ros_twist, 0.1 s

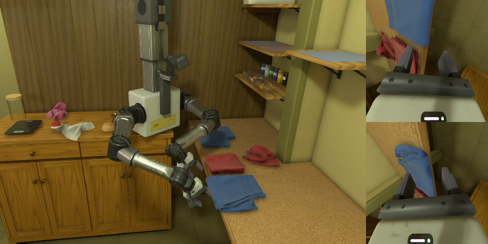R 695 -244 76, 39 58 -71, -42 -58 -70, 61. L 508 -114 76, 51 49 -71, -45 -55 -70, 58. Base. Camera 1368 -1015 891, -67 63 -39, 68 74 2

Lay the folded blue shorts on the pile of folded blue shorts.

right_twist: {linear: {x: 0.016, y: 0.016, z: -0.058}, angular: {x: 0.38, y: -0.24, z: -0.01}}
right_gripper: {position: 0.063}
left_twist: {linear: {x: 0.014, y: 0.020, z: -0.058}, angular: {x: 0.33, y: -0.22, z: 0.04}}
left_gripper: {position: 0.058}
cmd_vel: {linear: {x: 0.000, y: 0.000}, angular: {z: 0.00}}
